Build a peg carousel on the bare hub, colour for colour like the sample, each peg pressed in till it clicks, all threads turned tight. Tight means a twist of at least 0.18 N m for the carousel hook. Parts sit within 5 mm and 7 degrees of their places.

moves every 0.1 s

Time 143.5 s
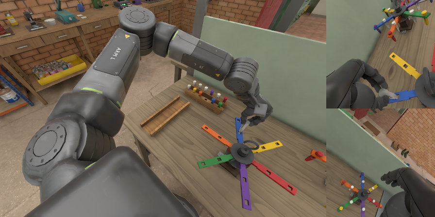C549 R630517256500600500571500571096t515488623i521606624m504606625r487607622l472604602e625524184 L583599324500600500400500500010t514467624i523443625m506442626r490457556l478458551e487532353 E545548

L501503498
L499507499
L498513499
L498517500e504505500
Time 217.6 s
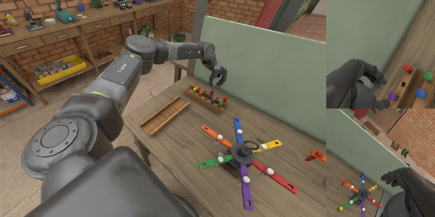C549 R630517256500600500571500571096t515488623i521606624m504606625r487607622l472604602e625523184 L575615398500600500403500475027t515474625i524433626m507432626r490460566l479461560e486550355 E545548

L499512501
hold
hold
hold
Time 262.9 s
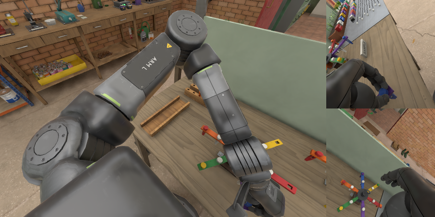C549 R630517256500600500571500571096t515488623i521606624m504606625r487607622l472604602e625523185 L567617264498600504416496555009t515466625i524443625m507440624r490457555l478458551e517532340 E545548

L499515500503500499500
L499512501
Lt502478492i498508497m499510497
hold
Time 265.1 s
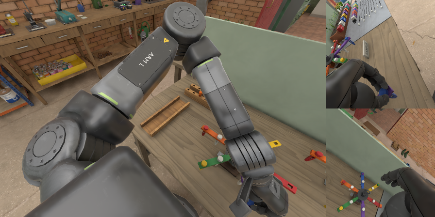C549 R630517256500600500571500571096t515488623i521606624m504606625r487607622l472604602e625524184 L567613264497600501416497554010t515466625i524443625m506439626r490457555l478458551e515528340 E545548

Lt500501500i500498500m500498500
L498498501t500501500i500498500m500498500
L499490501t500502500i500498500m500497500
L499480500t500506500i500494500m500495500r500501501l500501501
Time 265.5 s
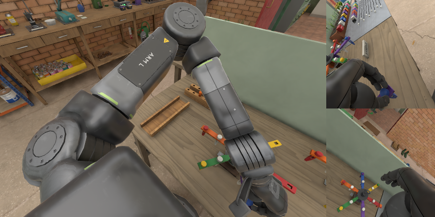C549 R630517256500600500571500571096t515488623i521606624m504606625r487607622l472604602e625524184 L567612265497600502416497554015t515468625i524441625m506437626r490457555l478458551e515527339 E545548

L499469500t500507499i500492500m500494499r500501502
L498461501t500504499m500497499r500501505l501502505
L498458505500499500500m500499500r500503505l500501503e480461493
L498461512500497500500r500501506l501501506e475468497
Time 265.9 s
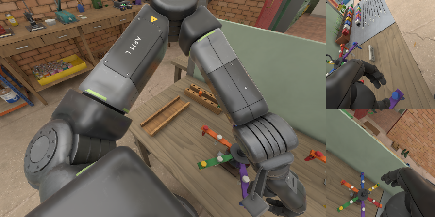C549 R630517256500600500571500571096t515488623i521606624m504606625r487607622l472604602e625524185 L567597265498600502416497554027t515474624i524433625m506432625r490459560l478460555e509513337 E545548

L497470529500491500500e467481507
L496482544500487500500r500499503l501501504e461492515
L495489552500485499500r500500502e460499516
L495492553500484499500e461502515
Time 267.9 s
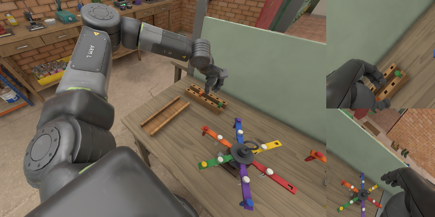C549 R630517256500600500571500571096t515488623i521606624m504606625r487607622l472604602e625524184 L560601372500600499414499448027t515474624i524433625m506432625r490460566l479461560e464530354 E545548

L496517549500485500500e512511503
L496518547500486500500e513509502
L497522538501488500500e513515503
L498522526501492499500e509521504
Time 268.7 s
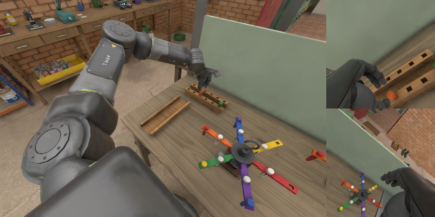C549 R630516256500600500571500571096t515488623i521606624m504606625r487607622l472604602e625523184 L558617396500600500430500429027t515474624i524433625m506432625r490460566l479461560e471540356 E545548

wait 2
L499499500
hold
L499502499
L499509499
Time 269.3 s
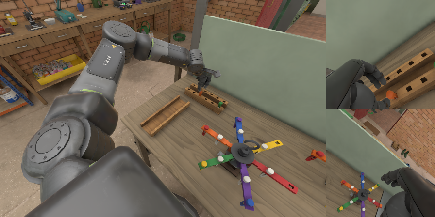C549 R630517256500600500571500571096t515488623i521606624m504606625r487607622l472604602e625523184 L558619396500600500430500429027t515474624i524433625m506432625r490460566l479461560e471541356 E545548

L499513499
L499514499
L500511499t500496500i500504500m500505500
L500506499
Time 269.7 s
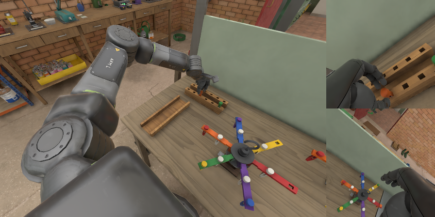C549 R630517256500600500571500571096t515488623i521606624m504606625r487607622l472604602e625523184 L558624396500600500430500429023t515472624i524435625m506434625r490460566l479461560e472543357 E545548

Lt500496500i500504500m500505500
L499500499t500497500i500504500m500505500
L499499499t500497500i500504500m500505500
Lt500497500i500504500m500505500
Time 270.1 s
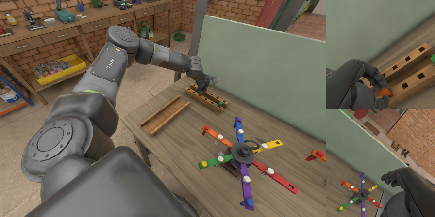C549 R630517256500600500571500571096t515488623i521606624m504606625r487607622l472604602e625523184 L558625396500600500430500429014t515469624i524440625m506440626r490460566l479461560e472544357 E545548

Lt500501500i500504500m500501499
Li500505500m500500499
L499494499i500503500
L499485499t501493498i499500499m500503499
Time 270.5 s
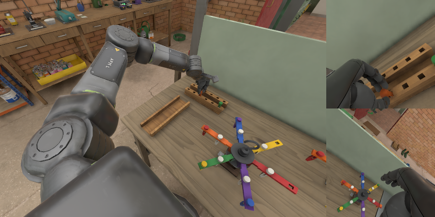C549 R630517256500600500571500571096t515488623i521606624m504606625r487607622l472604602e625523184 L558623396500600500430500429014t515471624i524443626m506440625r490460566l479461560e472543357 E545548

L500473499t501490498i499501499m500505499r500500497l500500498
L500461499t501493498i499501499m500503499l501500497
L502458492t500493499i499503499m499504499r500500497
L507462479t500493498i499504499m499505498r500500497l501499497
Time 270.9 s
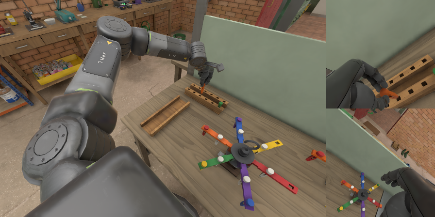C549 R630516256500600500571500571096t515488623i521606624m504606625r487607622l472604602e625523184 L559608393500600500430500429012t515468624i523442625m506441625r490460563l479461557e469537356 E545548

L512471465t500492498r500500497
L517480455m500505498r500500497l500500498e508484497
L519485450r500500497l500500498e514485497
L519486449t500491498i499505499m500506498l500500498e517485496
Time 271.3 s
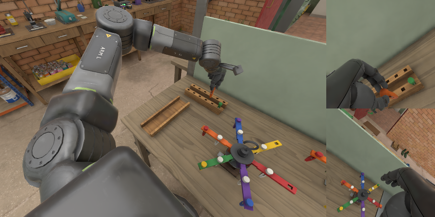C549 R630518256500600500571500571096t515488623i521606624m504606625r487607622l472604602e625524184 L567600374500600500430500429011t515468624i523442625m506441625r490460559l479461554e472532355 E545548

L519488448t500489497i499505498m500506497r500499498l500499498
L518489448t501488497i499506498m500507497
L519490448r500499499l500499499
L518491448499499500500i499505498r499499499l500499499
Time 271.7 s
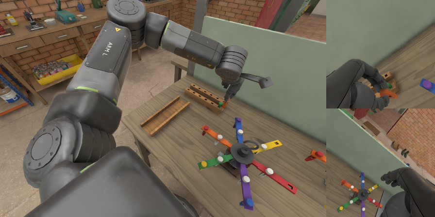C549 R630517256500600500571500571096t515488623i521606624m504606625r487607622l472604602e625524184 L575596352500600500430500428011t515468624i523443625m507442625r490459557l478459552e481526353 E545548

L519491447t500488496e533488489
L519492447e535487486
L518493449r500498499l500499499
L518493448
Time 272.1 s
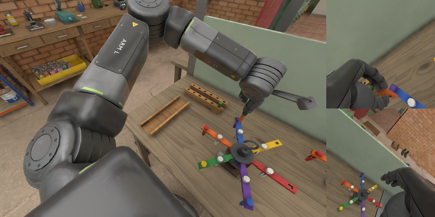C549 R630517256500600500571500571096t515488623i521606624m504606625r487607622l472604602e625523184 L583593330500600500431500428011t515468624i523443625m507442625r490458556l478458551e496521347 E545548

L518492449
L519492448
L519493448
L519495447
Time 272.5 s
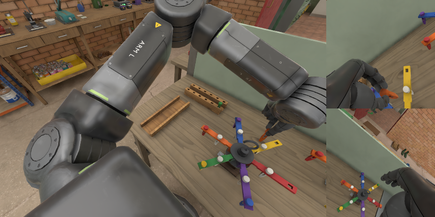C549 R630517256500600500571500571096t515488623i521606624m504606625r487607622l472604602e625523184 L592590307500600500431500428011t515468624i523443625m507442625r490457556l478458551e512519337 E545548

L517497449
L517498448
L517500450e536514469
L517501452500499499500e534529475
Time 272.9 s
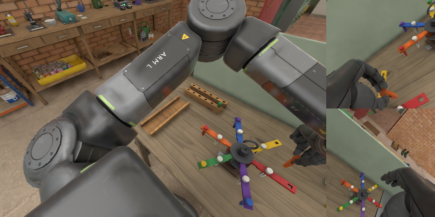C549 R629517256500600500571500571096t515488623i521606624m504606625r487607622l472604602e625523185 L601590285500600500431500428011t515468624i523443625m507442625r490457556l478458551e528521325 E545548

L513506462e528534480
L508513476e519531487
L503516488e512530494
L500516496e506529499
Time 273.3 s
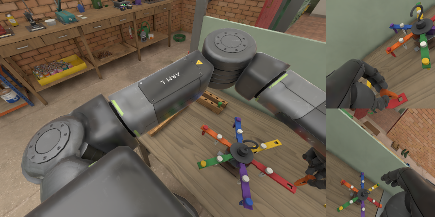C549 R629517256500600500571500571096t515488623i521606624m504606625r487607622l472604602e624523185 L604596276500600500431500427011t515468624i523443625m507442625r490457556l478458551e536534319 E545548

L499514499e504522500
Le502509499
hold
Li500504499m499508497
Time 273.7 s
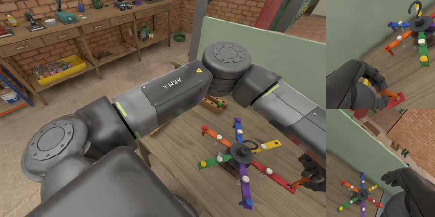C549 R630518256500600500571500571096t515488623i521606624m504606625r487607622l472604602e625524185 L604599275500600500431500427011t515468624i523443625m507442625r490457556l478458551e537540319 E545548

L498499500
Lt500483495i499507498m499510495
Lt500485495i499506497
Lt500488497i499504498m500508496
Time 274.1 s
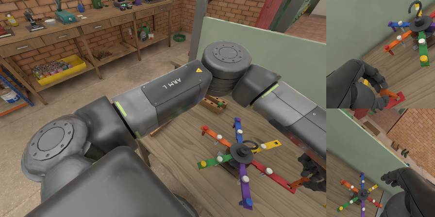C549 R630518256500600500571500571096t515488623i521606624m504606625r487607622l472604602e625524185 L604599276500600499431500427010t515468624i524443625m506442625r490457556l478458551e537540319 E545548

hold
hold
L499499500501500502500t500487496e503503496
L499500500501500503500e505508494
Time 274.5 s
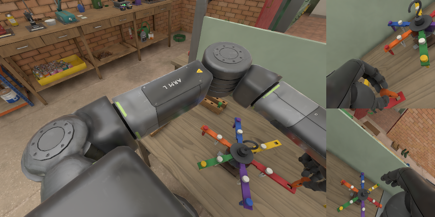C549 R629517256500600500571500571096t515488623i521606624m504606625r487607622l472604602e625523185 L604599275498600500431499427011t514468624i524443625m506442625r490457556l478458551e538540319 E545548

L499504500501500502500e504512496
L498507500e502514499
L498512500e501515500
L498517500e502518498
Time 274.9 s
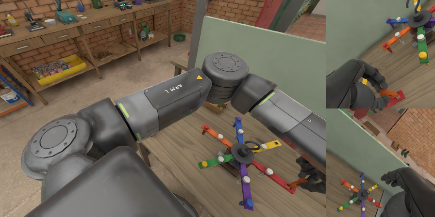C549 R629517256500600500571500571096t515488623i521606624m504606625r487607622l472604602e625523185 L604602276498600501431499427010t514468624i524443624m506442625r490457556l478458551e538546319 E545548

L498519500e501523499
L499523500t501485496i499505499m499509496e501524498
L500519501t501487496i499504499m499508496e500522498
L499518500500500500500e499522498
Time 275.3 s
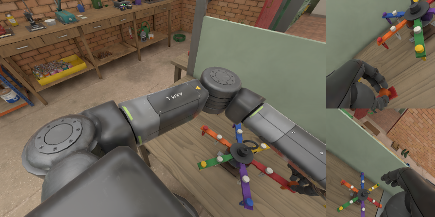C549 R629517256500600500571500571096t515488623i521606624m504606625r487607622l472604602e624523185 L604612275497600501431499427010t514468624i524443625m505442625r490457556l478458551e538555318 E545548

L498518500501500501500e501519495
L499517499502500502500e503512492
L500516499503500503500e504511490
L499515499503500503500t501486495i499506498m500508496e503512491
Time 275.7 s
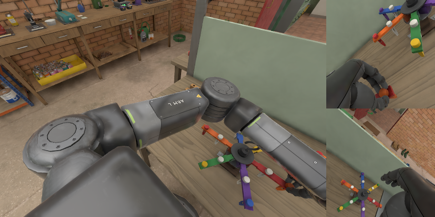C549 R629517256500600500571500571096t515488623i521606624m504606625r487607622l472604602e625523185 L606617275495600504432500427010t514469624i523444624m505443624r490457556l478458551e539561316 E545548

L498515499t503482494i499507498m500507497
Lt503480493m500508497
hold
L497512500
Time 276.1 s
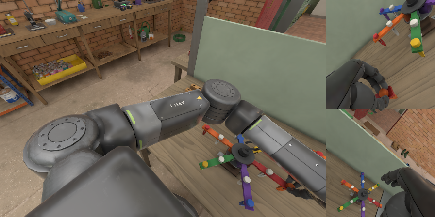C549 R630517256500600500571500571096t515488623i521606624m504606625r487607622l472604602e626524185 L606617275495600505432501427009t515468624i524444624m505444624r490457556l478458551e540562315 E545548

L496501501497501500500
L495490502495500498500
L496485503
L496483502t502482494i498509497
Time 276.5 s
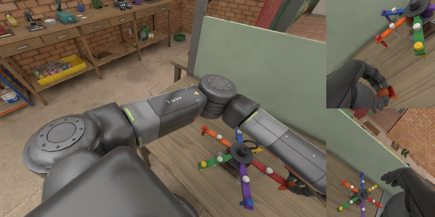C549 R629517256500600500571500571096t515488623i521606624m504606625r487607622l472604602e624523185 L604613276497600501432499427009t515467623i524443625m505442625r490457556l478458551e537560318 E545548

L496488501t501488497i498506498m500507497
hold
hold
Lt501486496
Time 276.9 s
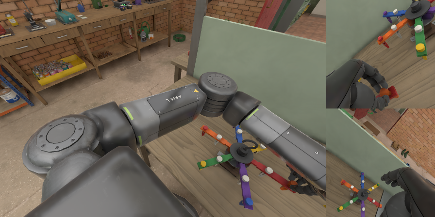C549 R629517256500600500571500571096t515488623i521606624m504606625r487607622l472604602e625523185 L604611276497600501432499427010t515468624i524443625m506443625r490457556l478458551e538559319 E545548

hold
L499497500
L499495500t501485495i499507497
Lm500508496
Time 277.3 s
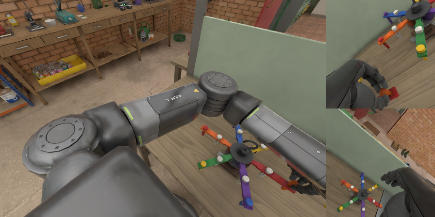C549 R629517256500600500571500571096t515488623i521606624m504606625r487607622l472604602e625523185 L604610276497600501432499427010t515468624i524443625m506442625r490457556l478458551e538558319 E545548

Li498507497
L498499500t501484495
hold
L498500500
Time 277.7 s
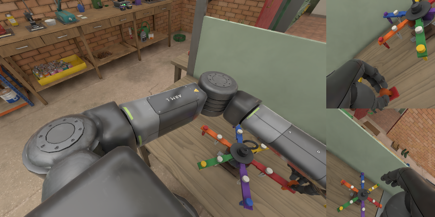C549 R629517256500600500571500571096t515488623i521606624m504606625r487607622l472604602e625523185 L604610276497600501432498427010t515467624i523442625m506442625r490457556l478458551e538558319 E545548

L499505499
L500511499t500488496i499506498m500506497
L500510499t500496499i500502499m500502499
L499505500t500501500i500499500m500499500
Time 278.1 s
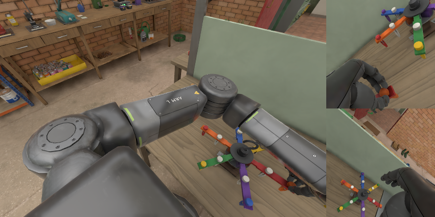C549 R629517256500600500571500571096t515488623i521606624m504606625r487607622l472604602e625523185 L604614275497600501432498427011t515468624i524442625m506442625r490457556l478458551e538560318 E545548

Lt500501500i500499500m500499500
Lt500502500i500498500m500498500
Lt500502500i500498500m500498500
Lt500505500i500493500m500493500r500501501l500501501
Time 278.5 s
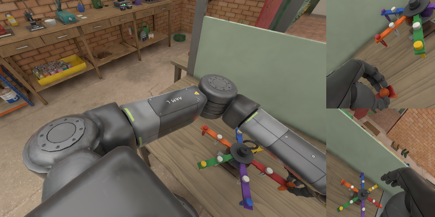C549 R629517256500600500571500571096t515488623i521606624m504606625r487607622l472604602e625523185 L604614276497600501432498427017t515471624i524439625m506439625r490457556l478458551e538560318 E545548

Li500493500m500493500r500500503l501503503
Lt500502500r500501504l500501504
Lr500503504l501502504
Lt500496500i500502500m501503500r500502507l501501506
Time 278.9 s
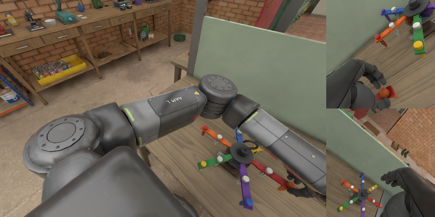C549 R629517256500600500571500571096t515488623i521606624m504606625r487607622l472604602e625523185 L604614276497600501432498427026t515474624i524433625m506433625r490460561l478461555e538560318 E545548

L499498500t500494500i500504500m501505500r500501506
Lm500505500
Lt500496500i500504500m500505500
Lt500496500i500504500m500505500
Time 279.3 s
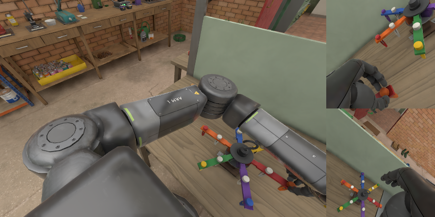C549 R629517256500600500571500571096t515488623i521606624m504606625r487607622l472604602e625523185 L604614276497600501432498427015t515468624i524438625m506439626r490460566l479461559e538560318 E545548

Lt500496500i500504500m500505500
L498499500t500501500i500504501m500500499
Li500504500
Lt500494499i499501500m500504499
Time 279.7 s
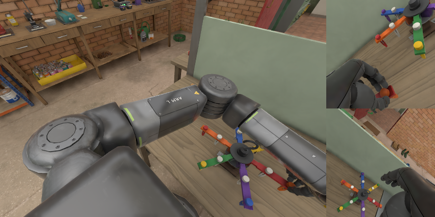C549 R629517256500600500571500571096t515488623i521606624m504606625r487607622l472604602e625523185 L604614275497600501432498427014t515470625i524442626m507440625r490460566l479461559e538560318 E545548

Lt501485496i499503498m499507498r500500498l500500498
Lm499507498r500500497l501500497
Lt502485496i499506498m499508497r500500497
Lt501485495r500500497l501499497
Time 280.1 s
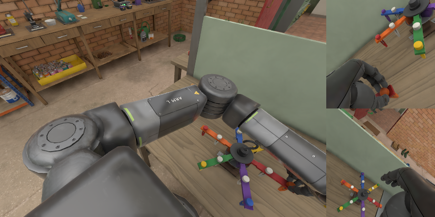C549 R629517256500600500571500571096t515488623i521606624m504606625r487607622l472604602e625523185 L604614275497600501432498427010t515466625i524441625m506441626r490460563l479461557e538560318 E545548

Li499507497r500500497
L499498500t501486495m500508496r500500497l500500498
L499491500r500500497l500500498
L499482500e500494501
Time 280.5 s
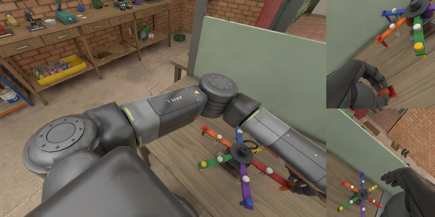C549 R629517256500600500571500571096t515488623i521606624m504606625r487607622l472604602e625523185 L604612275497600501432498427010t515466624i524442625m506441625r490460559l479460554e538560318 E545548

L498474500r500499497l500499498e501492500
L498470500e502480500
L499473500e502473500
L499478500i498505499r500499499l500499499e501478500
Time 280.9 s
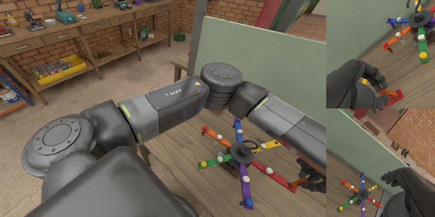C549 R629517256500600500571500571096t515488623i521606624m504606625r487607622l472604602e625523185 L604600275497600501432499427010t515466624i524442625m506441625r490459557l479459552e538552319 E545548

L498488500
L498495500
Lt500486496i499507498r499499499
hold
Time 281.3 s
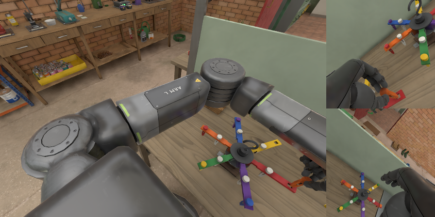C549 R629517256500600500571500571096t515488623i521606624m504606625r487607622l472604602e625523185 L604598275497600501432498427010t515466624i524441625m506441625r490458556l478459551e538549319 E545548

L499499500
L499499501500499499500
L499500501500498498500
L498504501
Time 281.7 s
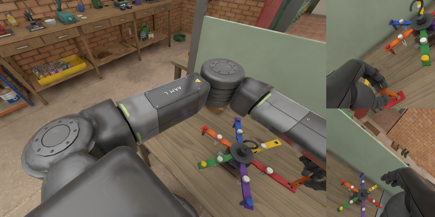C549 R629517256500600500571500571096t515488623i521606624m504606625r487607622l472604602e625523185 L604599276498600501433500426010t515467624i524442625m506441625r490458556l478459551e538549319 E545548

L498508501
L499513500
L499517500
L498519499
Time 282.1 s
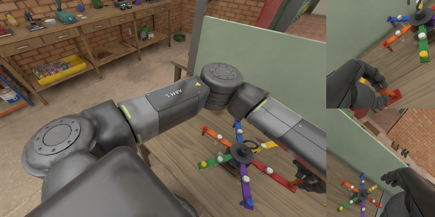C549 R629517256500600500571500571096t515488623i521606624m504606625r487607622l472604602e625523185 L604605276498600501433499426010t515467624i524442625m506441625r490458556l478459551e538552319 E545548

L498518499
L498518499500501499500
L498518500
L498519500501501501500e500519496
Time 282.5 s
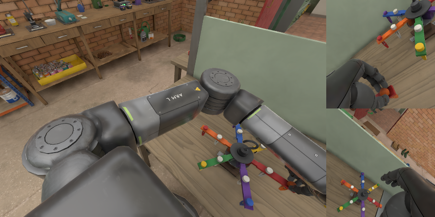C549 R629517256500600500571500571096t515488623i521606624m504606625r487607622l472604602e625523185 L604614276499600501432500426010t515467625i524442625m506441625r490458556l478459551e538556319 E545548

L499519499502500503500e501524492
L499518499503500503500t500485495m500509496r500499500e503518490
L499518499503500503500t500483494i498507497m500510496
L498518499t502479493i498507497
